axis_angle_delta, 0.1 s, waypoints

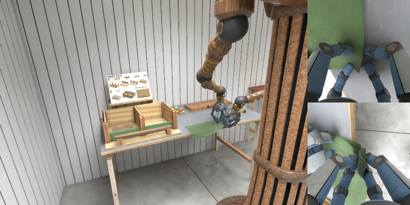R 515 -143 27, 47 -1 -88, -61 72 -33, 1, tips 0 -11 180, 12 3 181, 1 10 183, -11 -4 181. L 640 -167 19, 0 0 -100, 85 53 0, 44, tips 0 32 178, 31 0 178, 0 -32 178, -32 0 178. Base. Camera -576 817 683, 92 -27 -30, -30 -95 -7

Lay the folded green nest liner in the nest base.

right position: 0.0 0.0 0.0; rotation: -0.05 -0.99 0.10 0.4; gripper: 0.0; thumb: 0.0 3.4 -2.5; index: -4.9 -0.3 -4.2; middle: -0.1 -5.2 -4.4; ring: 4.8 0.4 -4.2
left position: -0.2 0.0 -0.1; rotation: 0.00 -0.36 0.93 0.5; gripper: 3.3; thumb: 0.0 -0.1 0.0; index: -0.2 0.0 0.0; middle: 0.0 0.1 0.0; ring: 0.2 0.0 0.0
base: -0.1 0.0 0.0
